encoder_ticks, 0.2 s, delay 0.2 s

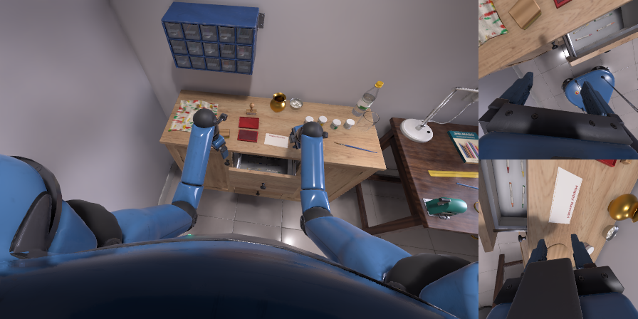R joints -3 18 84 1 -76 -108, 647 -182 329, 45 4 -89, 83 34 44, 50. L joints -5 12 105 2 -109 150, 522 171 372, 13 -5 -99, -58 -82 -4, 94. Torso joints 741. Camera 95 9 1073, 48 7 -87, 14 -99 0
2014,2256,3006,2061,1188,824,50,1994,2189,3237,2074,807,3757,94,741

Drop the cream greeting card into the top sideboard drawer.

1923,2303,2826,1931,1451,1174,50,1994,2189,3237,2075,807,3757,94,741
